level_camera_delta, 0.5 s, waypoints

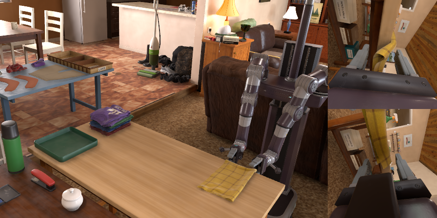R 398 928 1431, -47 0 -88, 0 -100 0, 64. L 496 925 1351, -70 -1 -71, 0 -100 1, 64. Base. Camera 1711, 2 40 91, 100 -5 0

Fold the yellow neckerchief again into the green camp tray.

R496500493500500500500 L495500493500500500500 B500500500
